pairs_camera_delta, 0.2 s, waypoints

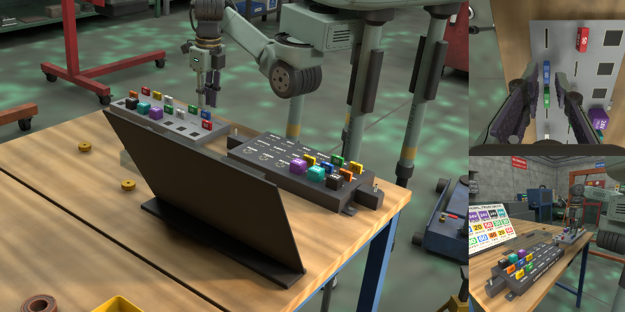R -74 -144 1453, -5 89 46, -64 33 -70, 21. Base. Camera 1487, 5 -88 -47

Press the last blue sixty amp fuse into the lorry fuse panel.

position x=+0 y=+2 z=+1 rotation rx=+0.1 ry=-0.1 rz=+0.2 | base forward=+0 left=+0 turn_left=+0.0
